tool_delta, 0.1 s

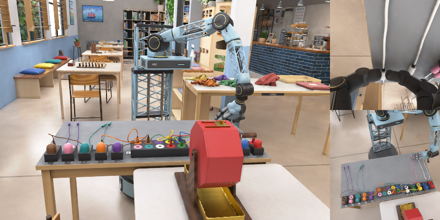R 476 596 1658, -10 91 41, -99 -5 -12, 6, tips 0 -19 158, 30 116 164, 0 11 159, -30 94 176. Base. Camera 614, 1 31 95, 100 -4 0

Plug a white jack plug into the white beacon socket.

R494501486501500500494t500504498i500492505m500494498r500500500 B500500500
